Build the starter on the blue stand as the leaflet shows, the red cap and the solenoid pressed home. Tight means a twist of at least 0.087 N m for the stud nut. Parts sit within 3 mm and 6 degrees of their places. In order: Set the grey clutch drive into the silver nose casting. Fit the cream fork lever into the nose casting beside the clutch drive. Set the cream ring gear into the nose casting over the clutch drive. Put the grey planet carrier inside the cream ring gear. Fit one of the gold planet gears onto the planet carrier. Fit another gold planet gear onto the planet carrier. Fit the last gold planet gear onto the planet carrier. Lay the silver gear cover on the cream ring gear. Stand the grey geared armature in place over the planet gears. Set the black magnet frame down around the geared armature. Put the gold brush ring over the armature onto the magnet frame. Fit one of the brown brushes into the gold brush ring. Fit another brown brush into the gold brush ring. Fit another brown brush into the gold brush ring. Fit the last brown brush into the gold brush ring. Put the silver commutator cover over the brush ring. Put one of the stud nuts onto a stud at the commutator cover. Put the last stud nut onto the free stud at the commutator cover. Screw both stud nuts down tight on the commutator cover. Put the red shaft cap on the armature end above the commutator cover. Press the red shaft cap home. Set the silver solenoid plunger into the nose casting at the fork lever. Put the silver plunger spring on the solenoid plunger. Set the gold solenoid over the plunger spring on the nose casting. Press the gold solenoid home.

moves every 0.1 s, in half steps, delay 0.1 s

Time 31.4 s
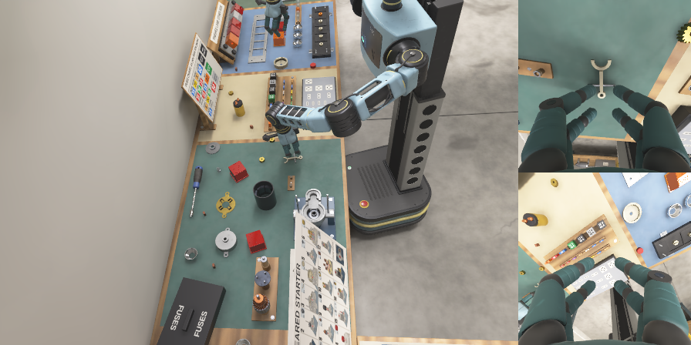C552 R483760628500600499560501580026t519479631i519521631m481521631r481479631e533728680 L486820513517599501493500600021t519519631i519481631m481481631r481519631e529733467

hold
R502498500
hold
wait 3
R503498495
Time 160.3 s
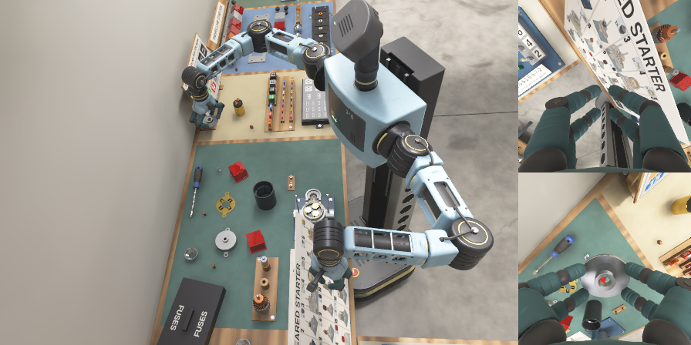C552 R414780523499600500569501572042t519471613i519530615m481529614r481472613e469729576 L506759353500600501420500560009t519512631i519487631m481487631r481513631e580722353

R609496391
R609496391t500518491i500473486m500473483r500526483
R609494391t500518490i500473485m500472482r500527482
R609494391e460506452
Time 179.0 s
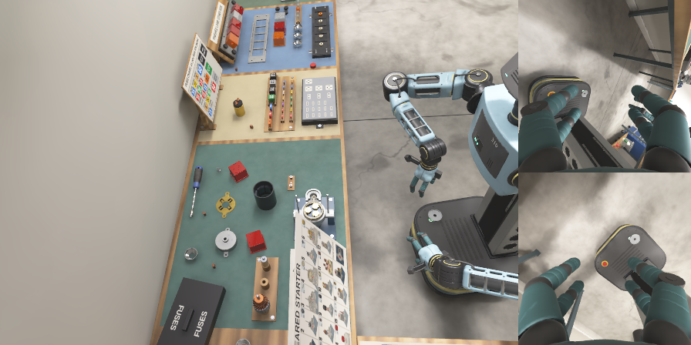C552 R607851476501600500567499574051t519465631i519532631m481531631r481468631e590787548 L586842407486566574473426561070t519543631i519457631m481457631r481543631e663780342

R512622579500466502500r500486500 L504600607570514524500e396562522
R518622576500466502500i500511500 L504600607570514526500e387586537
R527624570500466500500 L504596603566512525500
R535624565500466500500r500498500e530538530 L503588596560510523500
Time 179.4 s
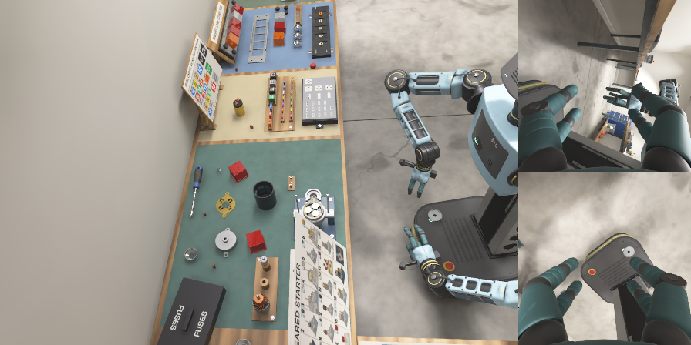C552 R609871488500600500552500585068t519458631i519542632m481541631r481458631e596794559 L586856424489531594488405530070t519543631i519457631m481457631r481543631e648788345

R544626556500466500500 L502570580551508520500
R554624548500466502500m500501500 L503552564539506515500
R563624541500466502500 L503532540525502510500
R569622536500466500500
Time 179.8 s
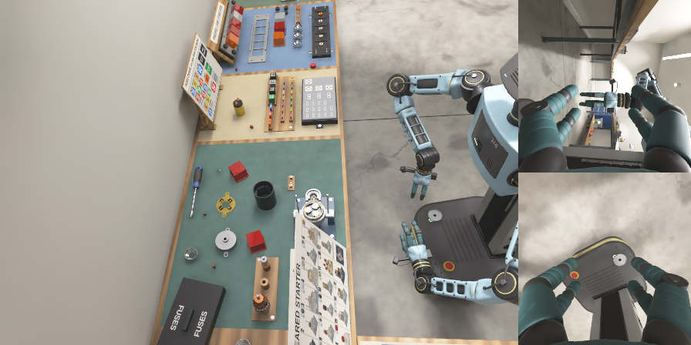C552 R615891497500600500535500594069t519457631i519543631m481542631r481457631e600801563 L587867437493503600499400503070t519543631i519457631m481457631r481543631e635806355

R574620528500466500500
R576620524500468500500e535576483
R579620518498466500500e542580477
R579622516498466500500e552582480
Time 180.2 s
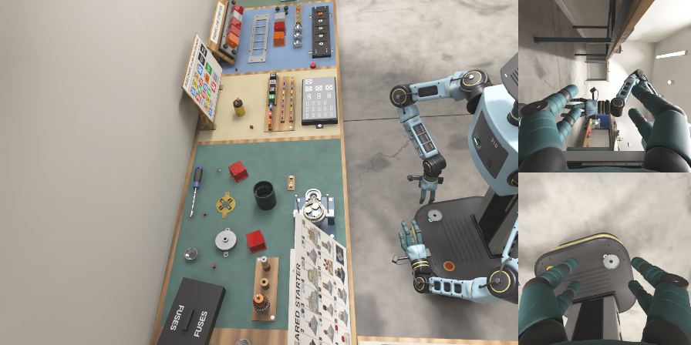C552 R627911501500600501518499598069t519457631i519543631m481543631r481457631e604811561 L587868438492500600500400500070t519543631i519457631m481457631r481543631e634810358

R575622516498466500500e556580474
R571624516500468502500
R563618513500474502500
R558610508500480502500
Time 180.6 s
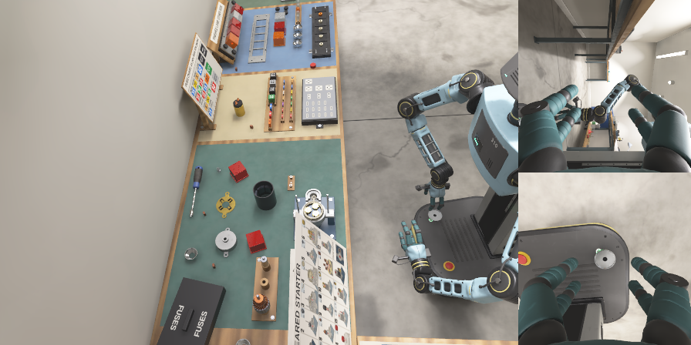C552 R638930504500600500499500600069t519457631i519543631m481543631r481457631e613824557 L587868438492500600500400500070t519543631i519457631m481457631r481543631e634810358

R544590507
R534568505e521532460
R520542504e506516470
hold
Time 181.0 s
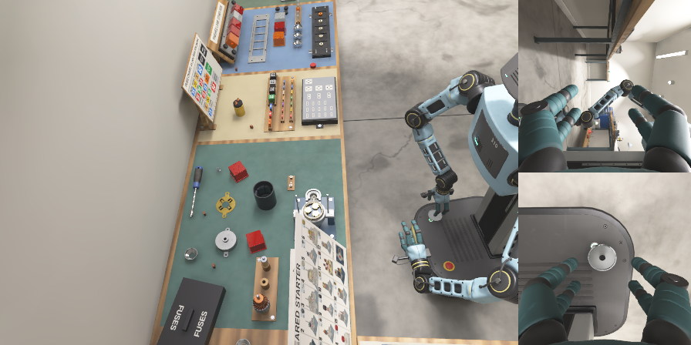C552 R645945505500600500493500600069t519457631i519543631m481543631r481457631e620833550 L587868438492500600500400500070t519543631i519457631m481457631r481543631e634810358

hold
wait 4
R500500500 L500500500
R498500498
hold
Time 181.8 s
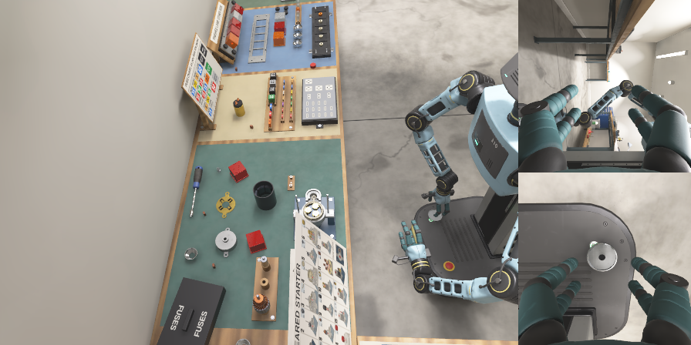C552 R646946505500600500493500600069t519457631i519543631m481543631r481457631e619834548 L587868438492500600500400500070t519543631i519457631m481457631r481543631e634810358

hold
hold
hold
R502512498e512506501
R502524496e522514498
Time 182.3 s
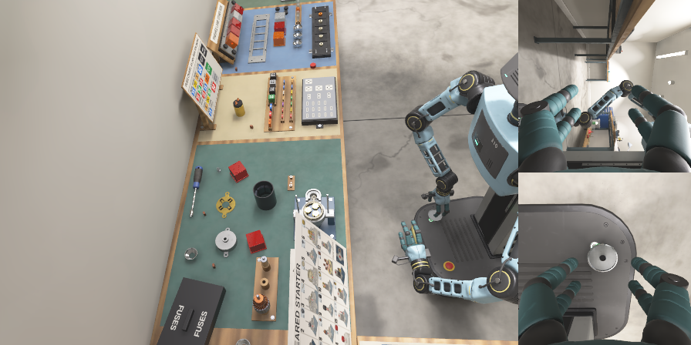C552 R645946504500600500493500600069t519457631i519543631m481543631r481457631e619834547 L586868438492500600500400500070t519543631i519457631m481457631r481543631e633810358

R504540496498500498500
R504548496
R504552496
R504554496
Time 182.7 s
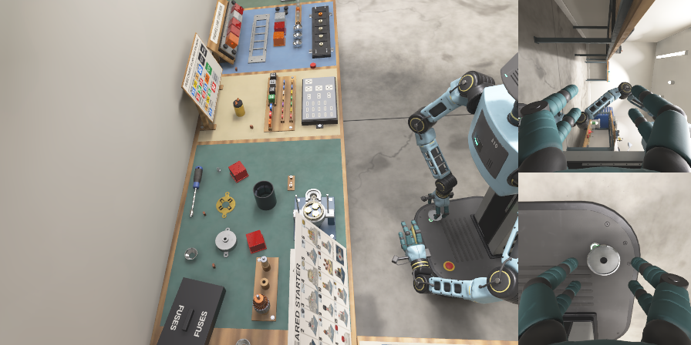C552 R646952504500600500493500600069t519457631i519543631m481543631r481457631e623837546 L587868438492500600500400500070t519543631i519457631m481457631r481543631e633810358

R502550498
R500546500
R500536500
R500528502
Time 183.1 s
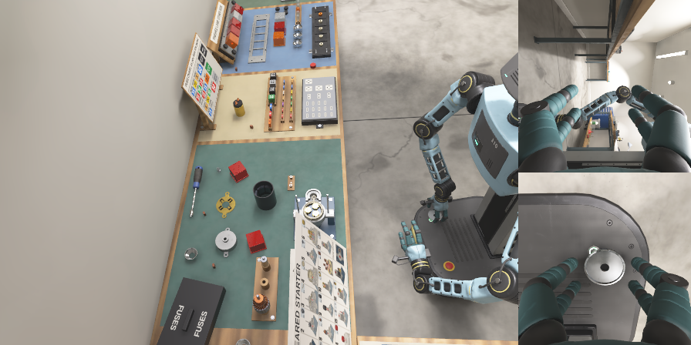C552 R646960503501600500493501600069t519457631i519543631m481543631r481457631e628840540 L586868438492500600500400500070t519543631i519457631m481457631r481543631e633810358

R500516500
hold
hold
hold
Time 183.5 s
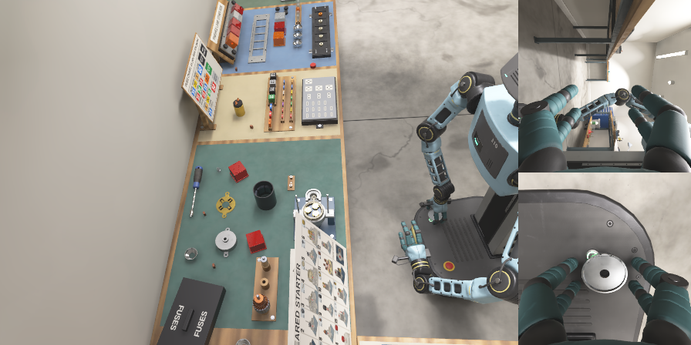C552 R646963504501600499493501600069t519457631i519543631m481543631r481457631e630842538 L586868438492500600500400500070t519543631i519457631m481457631r481543631e633810358

hold
Rt500511500i500489500m500489500r500511500
Rt500507500i500490500m500490500r500510500
Rt500503500i500497500m500497500r500504500
Rt500504500i500495500m500495500r500505500
Rt500509499i500487498m500487498r500513498
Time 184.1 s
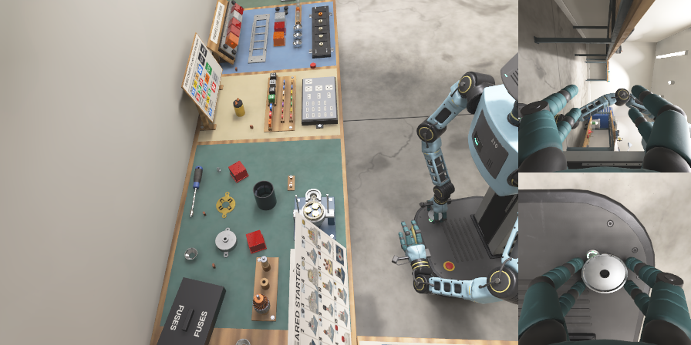C552 R646963503501600499493501600055t519464631i519535631m481536631r481464631e630842538 L586868438492500600500400500070t519543631i519457631m481457631r481543631e633810358

Rt500520495i500471492m500471492r500529492
Rt500527491i500460484m500458483r500541484
Rt500525492i500463486m500461485r500539485
Rt499520495i500468489m500466489r500533489
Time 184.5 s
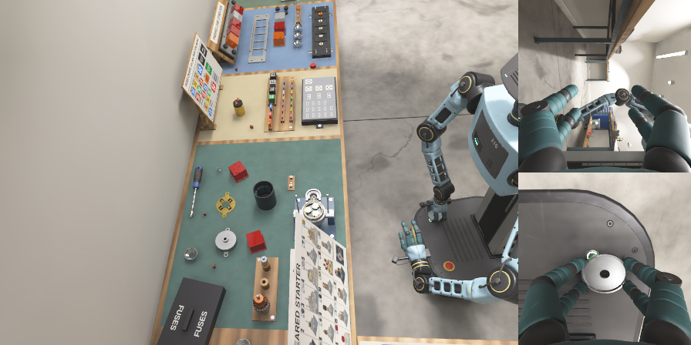C552 R646963503501600499493501600047t519469630i519532631m481533631r481467631e630842538 L586868438492500600500400500070t519543631i519457631m481457631r481543631e633810358

Rt499515496i500473492m500471491r500528492
Rt499513497i500477494m500475493r500524494
Rt499511498i500480495m500478495r500521495
Rt499511498i500481495m500479495r500520495
Rt499510499i500482496m500480496r500519496
R502494502t499511498i500481495m500479495
R502484502t499512498i500480495m500478494r500522495
R500466502t499514497i500478495m500476494r500524494
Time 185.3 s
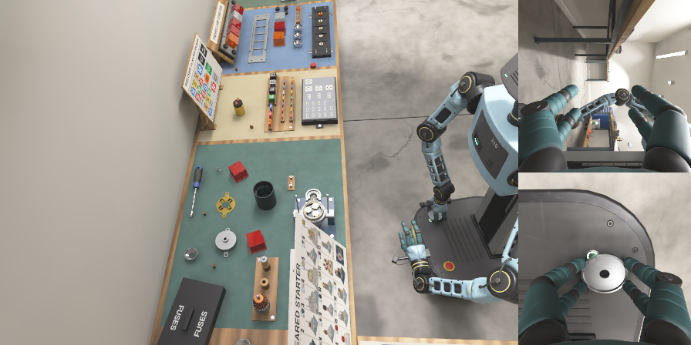C552 R646963503501600499493501600048t519468630i519532631m481533631r481467631e630842538 L586868438492500600500400500070t519543631i519457631m481457631r481543631e633810358

R500448500
R500440500
R500442500
R500456500
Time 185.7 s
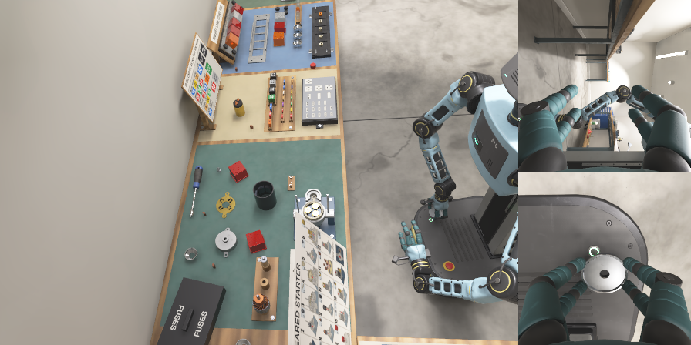C552 R646957504501600499493501600048t519468630i519532631m481533631r481467631e626839543 L586868438492500600500400500070t519543631i519457631m481457631r481543631e633810358

R500472500t499513498i501479495m501477494r501523495
Re490494501
hold
hold
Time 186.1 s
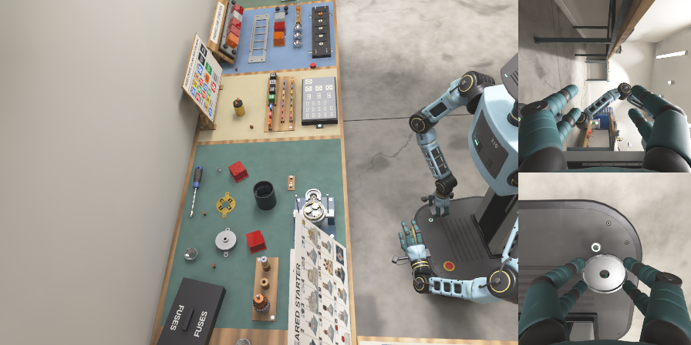C552 R646951504501600499493501600048t519468630i519532631m481533631r481467631e624837547 L586868438492500600500400500070t519543631i519457631m481457631r481543631e633810358

hold
R490478497
R478454494498502498500
R462428493491510489500e466458554
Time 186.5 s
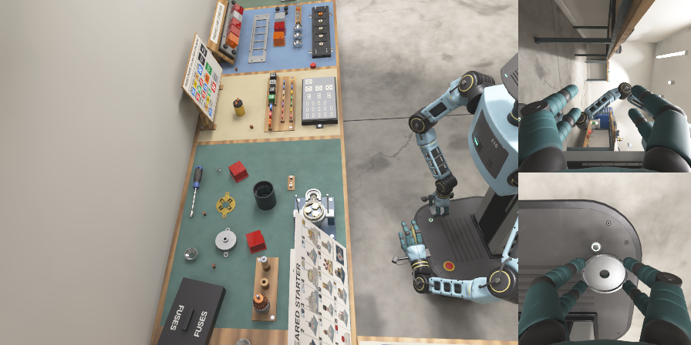C552 R646950503501600500493501600048t519468631i519532631m481533631r481467631e623836546 L586868438492500600500400500070t519543631i519457631m481457631r481543631e633810358

R451414490482520479500e464442575
R443406488472530468500t500513497i500480494m500479494r500521494e471432590
R435404483467536461500t500490502i500515503m500515503r500485503e469424584
R433406479465536459500
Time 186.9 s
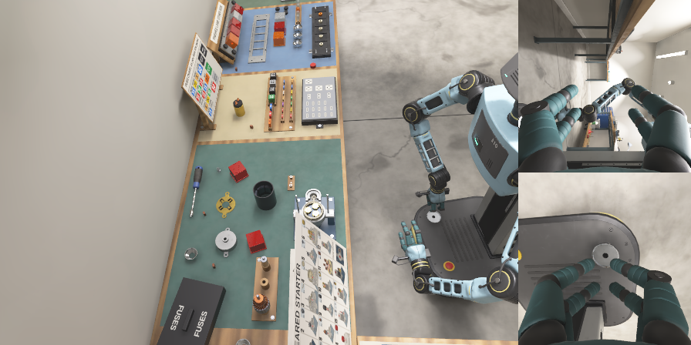C552 R640938502509599492501508600016t518481628i519513626m481512626r481488627e617829556 L586868438492500600500400500070t519543631i519457631m481457631r481543631e633810358

R447432482472528470500m500519505
R467460487i500509502
hold
hold
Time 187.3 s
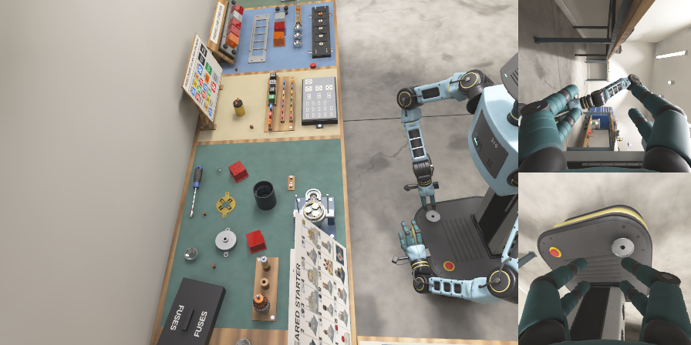C552 R631926499524594475520521596045t518469631i519530631m481530631r481470631e613819565 L586868438492500600500400500070t519543631i519457631m481457631r481543631e633810358

hold
hold
Rt500499500m500501500
Rt500493502i500507502m500507502r500493502
Rt500481503i500518503m500519503r500481503
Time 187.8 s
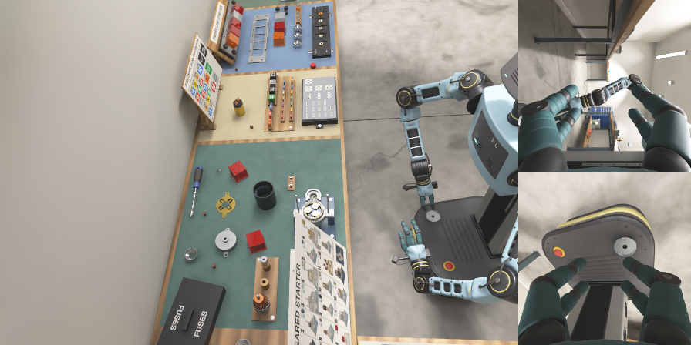C552 R631926499524593473521522595047t518469631i519532631m481531631r481469631e613818565 L586868438492500600500400500070t519543631i519457631m481457631r481543631e633810358

Rt500473501i500528501m500528501r500471501
Rt500474498i500528498m500529498r500471498
Rt500482497i500520497r500480497
hold
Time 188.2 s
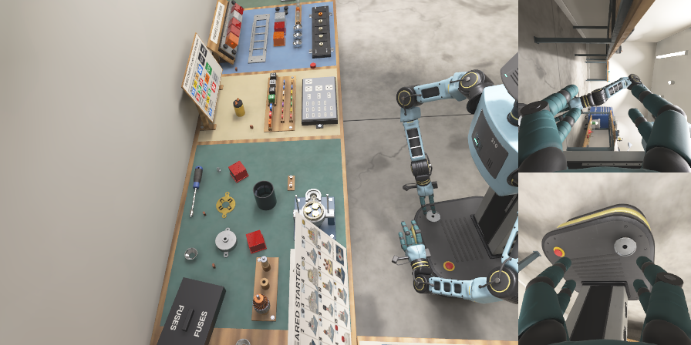C552 R631926499524593473521522595096t518443633i519555634m481555634r481444633e613818565 L586868438492500600500400500070t519543631i519457631m481457631r481543631e633810358

hold
hold
R508508501504496504500t500509500i500492500m500492500r500508500
R514520503505494508500t500512500i500488500m500488500r500512500
